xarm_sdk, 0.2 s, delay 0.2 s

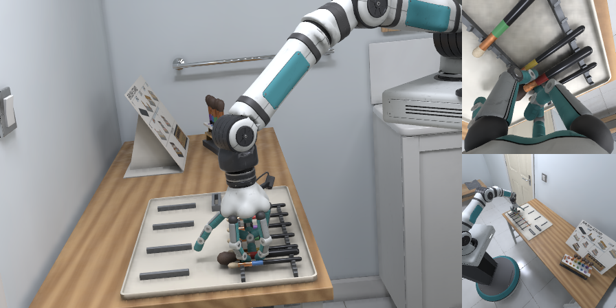R 190 667 31, -3 -4 -100, -72 69 0, 22, tips 0 -16 147, -20 7 93, 12 17 146, -12 16 147, -110 -36 130. Base. Camera -679 1520 571, 70 -66 -26, -70 -71 -10
arm.set_servo_cartesian([190.5, 667.2, 31.0, -179.9, -2.8, -133.9])
arm.set_gripper_position(119)
arm.move_thumb(0.0, -16.1, 147.0)
arm.move_index(-19.7, 6.6, 93.5)
arm.move_middle(12.1, 16.7, 146.5)
arm.move_ring(-12.1, 16.4, 147.0)
arm.move_little(-110.0, -36.2, 130.2)
base.move(0.0, 0.0, 0.0)

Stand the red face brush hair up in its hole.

arm.set_servo_cartesian([190.6, 667.5, 29.7, -179.9, -3.0, -133.7])
arm.set_gripper_position(77)
arm.move_thumb(0.0, -11.1, 147.0)
arm.move_index(-19.7, 6.6, 93.2)
arm.move_middle(10.1, 13.7, 146.5)
arm.move_ring(-9.9, 13.2, 146.9)
arm.move_little(-111.4, -36.7, 128.8)
base.move(0.2, 0.0, 0.0)
